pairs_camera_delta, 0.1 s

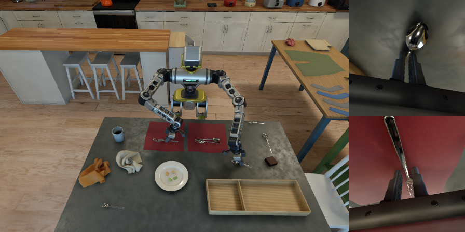R -60 180 1560, -41 65 64, -7 68 -73, 20. L 462 321 1404, 41 75 51, 31 -65 70, 9. Base. Camera 1210, -1 -73 -68

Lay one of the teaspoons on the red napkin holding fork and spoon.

R: position x=+0 y=+0 z=+0 | L: position x=+0 y=-1 z=+1 grip=-3 | base forward=+0 left=+0 turn_left=+0.0
